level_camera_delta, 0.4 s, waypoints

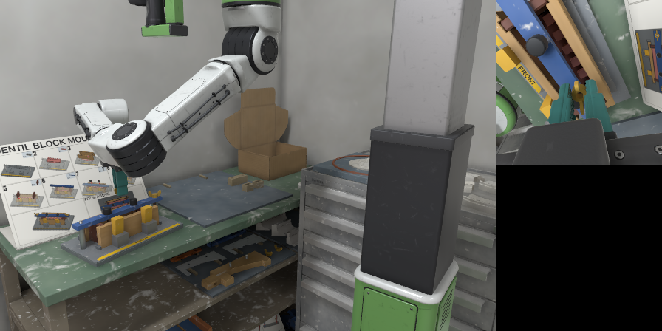R -369 377 1097, 1 100 0, -56 0 83, 17. Base. Camera 515, 0 27 96, 100 0 0

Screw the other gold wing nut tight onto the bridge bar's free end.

R445503402500425500483 B500500500
